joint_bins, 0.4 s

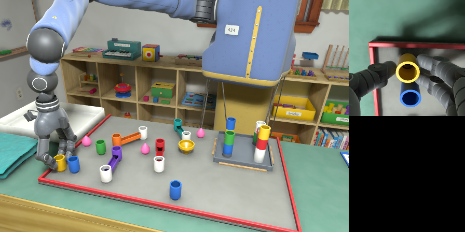R joints 103 36 -124 75 -67 16 -61, 914 -382 57, 1 -1 -100, -98 -18 0, 27, tips 0 -27 176, 15 23 178, -15 23 178. Torso joints 632. Base. Camera 1354 229 548, -81 -38 -44, -44 90 3

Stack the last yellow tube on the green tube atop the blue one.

129 128 128 128 127 129 128 14 128 142 122 128 118 124 128 118 124 128 128 128 128
